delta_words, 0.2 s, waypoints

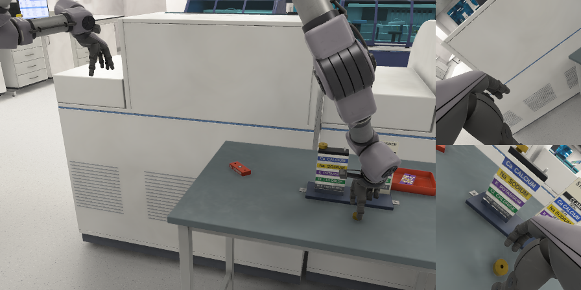R 396 589 951, 0 100 0, 21 0 98, 62, tips 14 9 124, 24 85 125, 5 85 125, -11 40 66, -27 38 59. L -410 268 1347, 0 100 0, -27 0 -96, 96, tips 15 12 123, 26 -105 124, 5 -106 125, -16 -106 122, -40 -102 103. Base. Camera 628, 0 38 92, 100 1 0

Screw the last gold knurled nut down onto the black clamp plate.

R right 2 down 22 tipaway 0 close 25t501514500i499487500m500487500r500500500l500500498 L down 1 B500500500
